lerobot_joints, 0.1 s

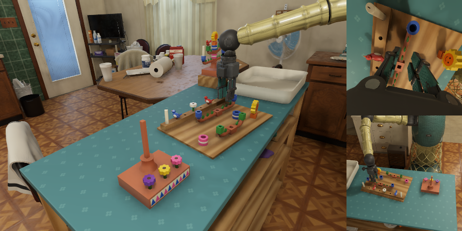R joints 127 50 38 81 -63 -73 -59, 826 -498 90, 0 0 -100, -97 24 0, 31. Torso joints 556. Camera 503 370 436, 52 -73 -44, -83 -56 -5
{"j1.pos": 126.7, "j2.pos": 49.7, "j3.pos": 38.4, "j4.pos": 81.4, "j5.pos": -63.2, "j6.pos": -73.3, "j7.pos": -58.9, "grip.pos": 27, "t1.pos": 555.9}

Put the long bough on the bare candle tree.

{"j1.pos": 126.7, "j2.pos": 49.9, "j3.pos": 38.2, "j4.pos": 80.9, "j5.pos": -63.1, "j6.pos": -73.5, "j7.pos": -59.6, "grip.pos": 27, "t1.pos": 555.9}
